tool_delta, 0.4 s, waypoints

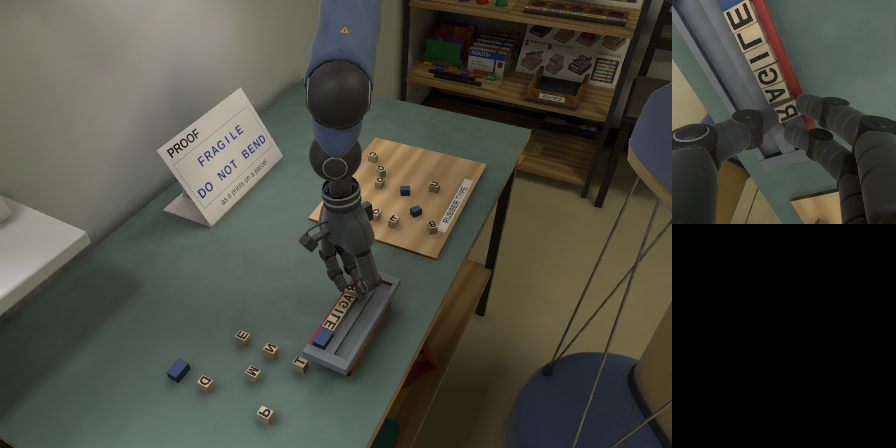R 3 712 645, 9 99 -6, -56 10 83, 9, tips 0 -17 176, 15 20 178, -15 11 175. Camera 797, -3 66 75, 100 4 0

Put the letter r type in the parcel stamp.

R501497504488506500491t500509496i500487495m500500500
